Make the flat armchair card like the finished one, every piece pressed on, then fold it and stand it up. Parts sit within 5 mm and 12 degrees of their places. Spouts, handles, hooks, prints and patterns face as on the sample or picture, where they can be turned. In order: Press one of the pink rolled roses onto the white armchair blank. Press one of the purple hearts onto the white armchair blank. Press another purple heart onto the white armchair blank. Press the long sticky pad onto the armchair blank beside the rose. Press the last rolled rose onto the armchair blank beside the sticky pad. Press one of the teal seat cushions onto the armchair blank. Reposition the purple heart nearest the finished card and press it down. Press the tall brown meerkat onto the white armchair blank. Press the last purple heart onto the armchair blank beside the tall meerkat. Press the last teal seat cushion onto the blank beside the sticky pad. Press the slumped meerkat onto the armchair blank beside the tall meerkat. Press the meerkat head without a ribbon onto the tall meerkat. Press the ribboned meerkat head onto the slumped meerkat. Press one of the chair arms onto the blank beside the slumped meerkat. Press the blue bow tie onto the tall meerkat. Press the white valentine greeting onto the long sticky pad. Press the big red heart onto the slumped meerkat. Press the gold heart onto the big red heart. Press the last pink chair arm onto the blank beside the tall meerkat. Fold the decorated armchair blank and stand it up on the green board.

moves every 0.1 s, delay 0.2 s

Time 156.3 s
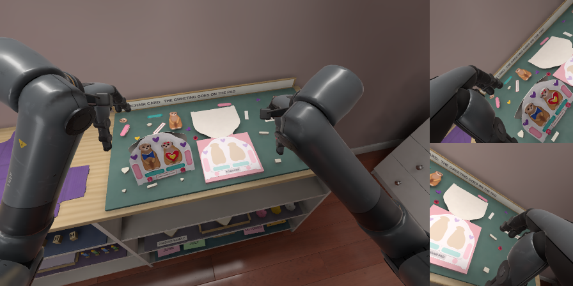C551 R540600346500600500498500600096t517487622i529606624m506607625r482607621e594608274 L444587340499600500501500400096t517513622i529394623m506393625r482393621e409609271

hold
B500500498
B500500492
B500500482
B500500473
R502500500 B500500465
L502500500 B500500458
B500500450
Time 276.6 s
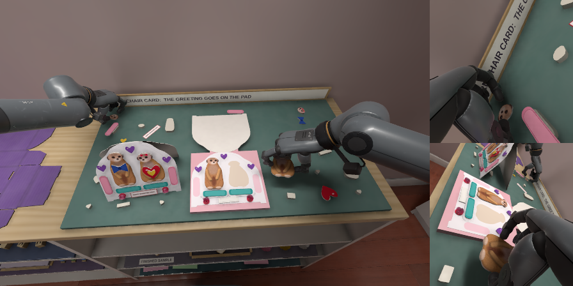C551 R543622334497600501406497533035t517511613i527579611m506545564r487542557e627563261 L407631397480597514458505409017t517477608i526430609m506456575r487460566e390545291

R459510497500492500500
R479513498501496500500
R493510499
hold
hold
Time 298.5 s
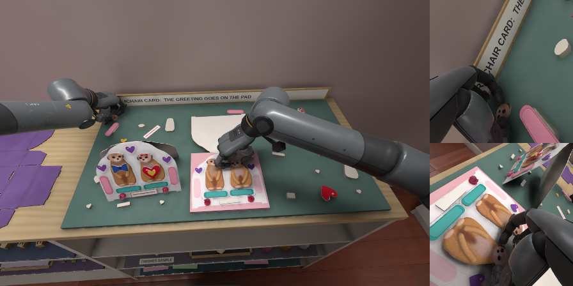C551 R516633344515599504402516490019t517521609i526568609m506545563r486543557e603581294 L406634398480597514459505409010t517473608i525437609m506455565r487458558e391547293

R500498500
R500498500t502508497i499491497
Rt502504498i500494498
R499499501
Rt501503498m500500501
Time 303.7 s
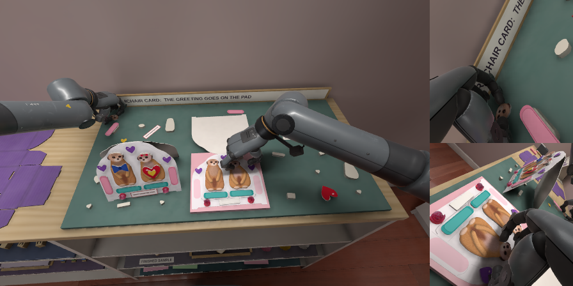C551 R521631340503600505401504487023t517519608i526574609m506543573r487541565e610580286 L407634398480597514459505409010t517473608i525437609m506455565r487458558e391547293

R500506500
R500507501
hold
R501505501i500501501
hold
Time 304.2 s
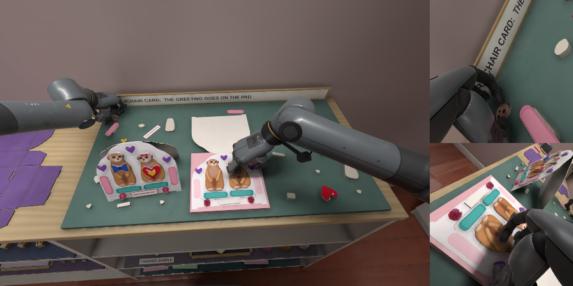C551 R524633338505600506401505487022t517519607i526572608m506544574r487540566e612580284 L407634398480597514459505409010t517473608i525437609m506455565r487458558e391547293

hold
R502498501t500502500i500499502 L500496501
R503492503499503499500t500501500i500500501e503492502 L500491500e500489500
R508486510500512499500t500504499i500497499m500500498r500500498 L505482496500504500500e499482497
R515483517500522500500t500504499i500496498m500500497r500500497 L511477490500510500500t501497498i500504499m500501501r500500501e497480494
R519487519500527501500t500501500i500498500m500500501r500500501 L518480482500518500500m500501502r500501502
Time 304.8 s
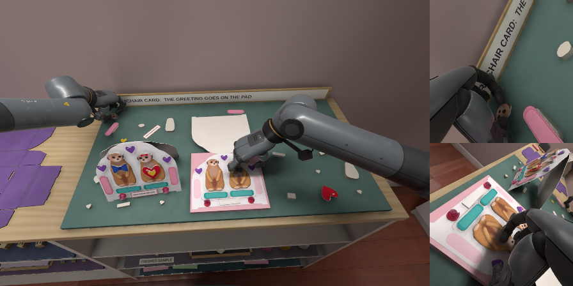C551 R525630339505600505401506491021t517520607i526571609m506544574r487540566e613578283 L407632398480597514458505409010t518473608i525437609m506455565r487458558e391545292

R519493520500527501500m500500502r500500502 L525487476499524500500i500503499
R519498522500528500500t500502500i500498500m500500499r500501500 L532493474499527499500m500500502r500501502e490500486
R521499524500531500500t500500501i500499500m500500501r500500501 L537497473499530499500i500504499
R521500525500532501500t500503500i500497500m500500499r500500499 L538499473499533499500
R522500524501532501500t500499501i500502501m500500502r500500501 L540498475500533499500i500505498
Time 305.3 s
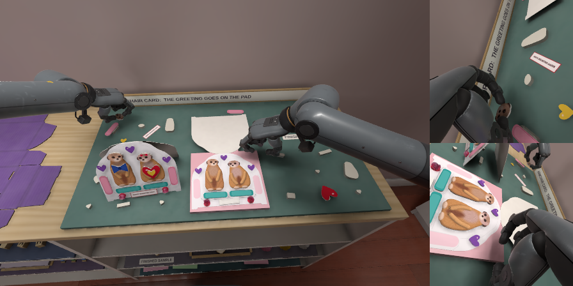C551 R535626350506600501409505541016t518523607i526568608m506544573r487541566e617574279 L420624387487597521426505433009t518472608i525437609m506456567r487459560e388537287

R522500524501532500500 L542499477500533499500t501497498m500500499r500499499
R522500525501532500500t500499500 L542500480499533499500t501496498m500500498r500499498
R522501525501532501500 L541500482499533499500e510512516
R522501524501532501500 L541500483499532499500e513510518
R522500524501533500500 L542500484499532499500i500506497m500500499r500500499e517512523
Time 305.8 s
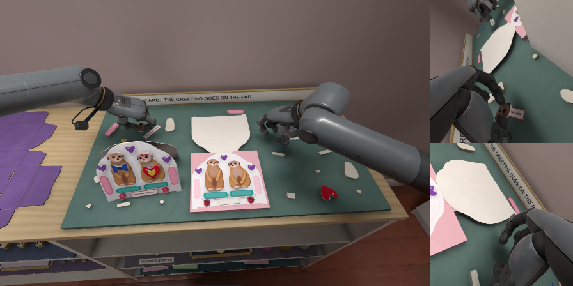C551 R547626364504600498449504586017t517523608i526569609m506544575r487541566e618577276 L443624375501597525401504488009t518472608i525437610m506456567r487458559e387545287

R522500524501533500500 L542500485499532499500e520513525
R522501525501532500500 L541500487500532499500e523512524
R522501525501532500500 L540500487500532500500e527510525
R521500524501532500500 L540500485500532500500e530508525
R521500523501532499500 L539500484500532500500
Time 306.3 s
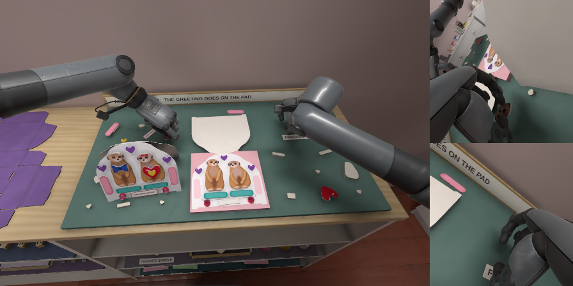C551 R559626377501600497509503600017t517523608i526570609m506544575r487541567e612584280 L466624367516597519412505548009t518472608i525437610m506456565r487458558e397551299

R522499524501532499500e477503522 L538499482500532500500
R521499524501532499500e475498524 L537499479500532500500
R521500524501532499500 L534501476500532500500
R521502524501532500500 L531503473500531501500
R521504524501532500500 L526504476500527501500
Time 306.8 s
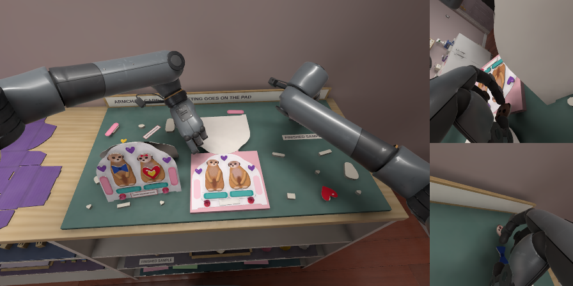C551 R571626391500600498565501576017t517523608i526570609m506544575r487541567e601587291 L488624356524597507456505590009t518472608i525437610m506456565r487458558e414554311

R521507524501532499500 L518508480500521500500t500497499
R517511520501527499500 L510507487499512500500
R511515514500520499500 L503504494499505500500
R506513508500511499500 L500500499500501500500t501498499i500504498m500500501r500500501
Lm500500502r500500502
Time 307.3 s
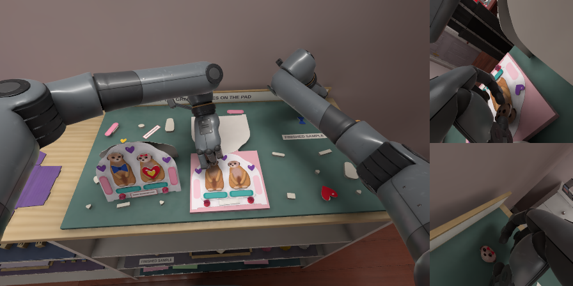C551 R582630403499600500595501530017t517523608i526570609m506544575r487541567e583584306 L498627345524597497494505600009t517473608i525437610m506456565r487458558e427558315

R501501500
L500500499m500500502r500501502
hold
hold
hold
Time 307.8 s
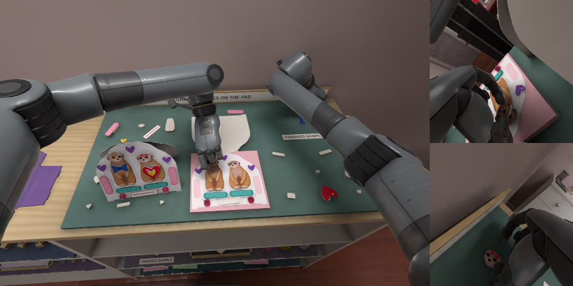C551 R583633405500600500597500524017t517523608i526570609m506544575r487541567e577582309 L498627345524597497494504600009t517473608i525437610m506456568r487459560e427558316

R499499499
hold
R500499500
hold
hold
R498504500 L502502500
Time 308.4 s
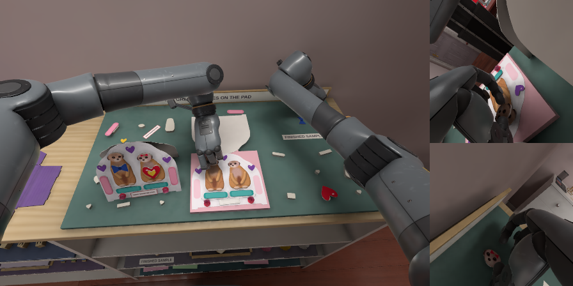C551 R583633405500600500597500524017t517523608i526570609m506544575r487541567e577582309 L498627345524597497494504600009t517473608i525437610m506456568r487459561e427558316

R497508500 L503505500500501500500
R498510500 L503506501500502500500
R499509500 L503506501500502500500
R500507500 L502506500
R500505500 L501506500
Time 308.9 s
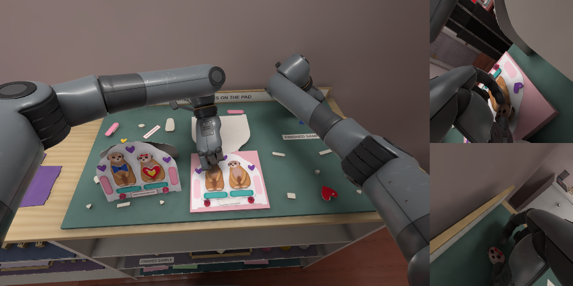C551 R583635405500600500597500524017t517523608i526570609m506544575r487541567e576583309 L499629345524597497495505600009t517473608i525437610m506456568r487459561e429559316

R500503499
hold
L500501500
hold
Rt500502500i500498500 Lt500499499i500503498
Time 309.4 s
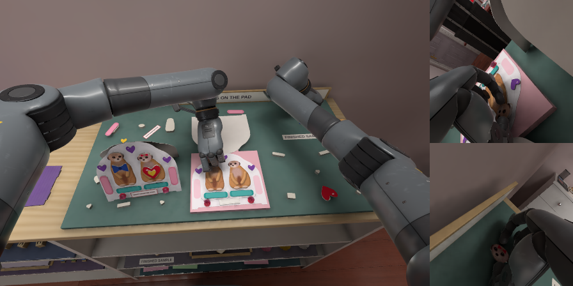C551 R582637405500600500597500524017t518523607i526570609m506544575r487541567e575584309 L500631346524597497496504600009t517473608i525437609m506456568r487459561e430560316

Rt500505500i500495500 L500500500t500499500i500501500
R500501500 Lt500501500i500499500
Ri500496500 Lt500502500i500498500
Ri500496500 L500499500t500503500i500497500
Ri500496500 L500495500e500495501
Rt500498500i500499500 L501491502501500500500t501500500i500497500m500500502r500500502e501492502
Rt500501499i500498499m500500497r500500498 L503493512504499500500t500499500m500500504r500501504
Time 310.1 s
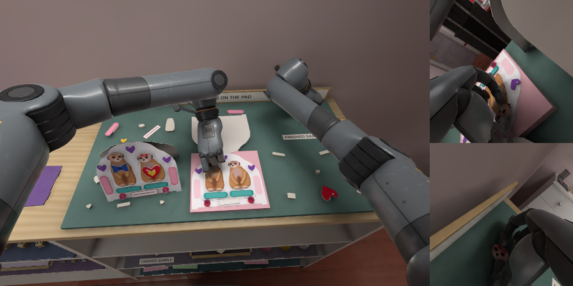C551 R582637405500600500597500524010t517528607i526565609m506544575r487541567e575584309 L500631346524597496496505600012t517475608i526436609m506456568r487459561e430560316

Rr500500497 L504498519506498500500m500500505r500501504
Rt501504499i500497499m500500497 L503502515505499500500m500500504r500500504
Ri500496499m500500497r500500497 L502505505m500500503
Rm500500497r500500497 L500506501
Rt500503499m500500497 L500506500r500500501
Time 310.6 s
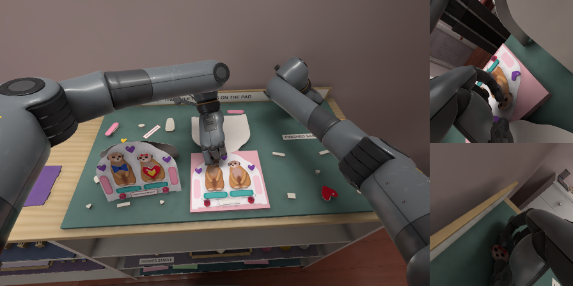C551 R582637405500600500597500524010t517528607i525564608m506544572r487541564e575584309 L501629351524597503495498600013t517475608i526433609m506456573r487460565e432558317

Rm500500497r500500497 L500505500
hold
Rm500500497r500501498 Li500500501
hold
L500503501t500502499i500497501
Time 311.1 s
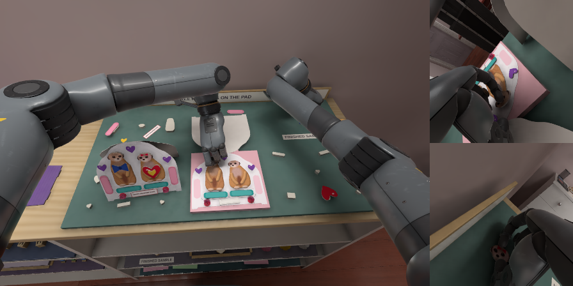C551 R582637405500600500597500524009t517528607i525563609m506544568r487541560e575584309 L501630352524597504495498600013t517475608i526434608m506456574r487460567e433559317

R500496501 L500498501i500496502
R499490499500499500500 L498492501500498500500t500502500
R491480492500494500500e521501492 L490487503500488501500i500497501e483489497
R480473482500486500500 L481486505500476503500i500500499e470486493
R468478470500478500500 L475490505499470503500i500501499e465489490
R458488462500471500500 L473495506498469503500e466492488
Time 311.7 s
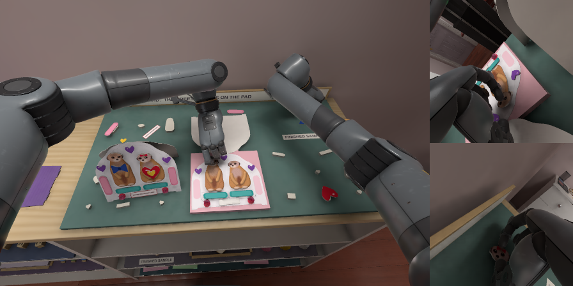C551 R581633403500600500596500528009t517528607i525563609m506544566r487542559e579584307 L499627352522597505487498599017t517476608i526430610m506456574r487460567e429557316

R455496460499468500500 L473498508498469503500e466493485
R455499460499468500500 L474499509498468503500e468492484
R455500459499468500500 L474500509497468502500e471491484
R454501459499468501500 L472501508497469502500e473491484
R454500459499468501500 L471500510497469502500e476490483
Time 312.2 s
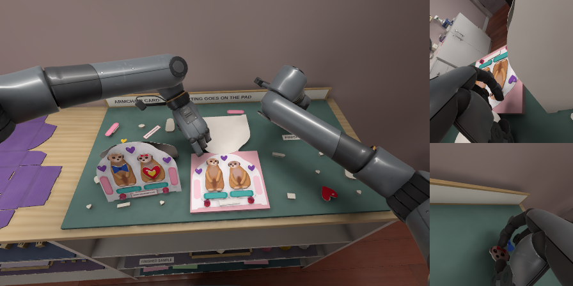C551 R560627384500600501570499572009t517528607i525563609m506544566r487542559e596591293 L485625357511599512434498575017t517477608i526431609m506456574r487460567e411552309

R454501459499468500500 L470500510497469502500
R454501459499468500500 L468500511496469502500
R454500459499470501500 L466500511496468501500
R454502458499482501500e496506497 L464500512495468500500
R456504460499493501500e486511503 L460500513495470500500
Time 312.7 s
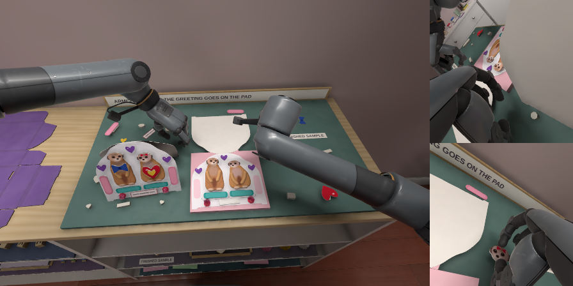C551 R535626362501600500517499599009t517528607i525563609m506544566r487542559e604592284 L468624362501600509403499524017t517477608i526431609m506456574r487460567e398546300

R467508471 L454501516496476500500
R480510483500500500500 L449501518497485499500e492499490
R491507492 L444501519498499499500
L442501520499512500500
R500501500 L444503519500519501500
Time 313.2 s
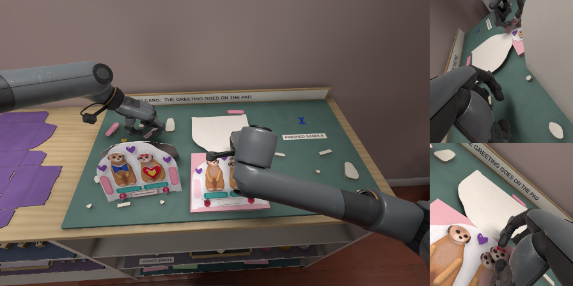C551 R516629344500600500500500600009t517528607i525563609m506544566r487542559e599598283 L444625370500600501403500476017t517477608i526431609m506456574r487460567e390544291

L448504518500521501500
L460508513500517500500
L475513508499512500500
L488511504500507501500
L497505501500503501500
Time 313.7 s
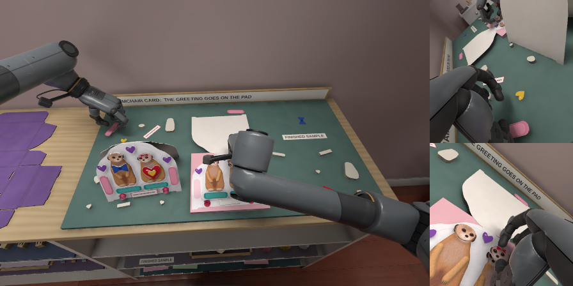C551 R516630343500600500501500600009t517528607i525563609m506544566r487542559e598598283 L415627378501600500400501505017t517477608i526431609m506456574r487460567e399554300

L500500500
hold
hold
R500502499500503500500 L500502500
R501505497500507500500 L498504498
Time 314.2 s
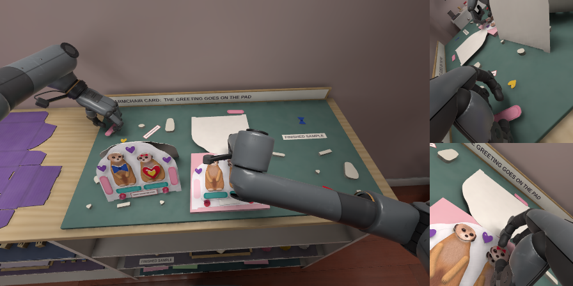C551 R515630343500600500500500600009t517528607i525563609m506544566r487542559e598598283 L412630380500600500401500511017t517477608i526431609m506456574r487460567e404558304

R502506497500506500500t502502499m500501499r500501499 L498507498
R501506499 L499508499
R500505500 L500507499
R500502500 L500504500
L500502500
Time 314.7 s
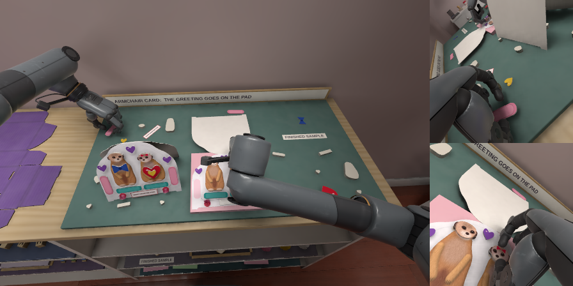C551 R516632343500600500508500600009t518528607i525563609m506545565r487542558e597600282 L412632379500600500401500511017t517477608i526431609m506456574r487460567e404559304

hold
hold
Rt500502499 Lt500499500i500501500
Rt500501500i500498500 Lt500495500i499505500
Rt500499500i500501500
R500500500 Li499505500
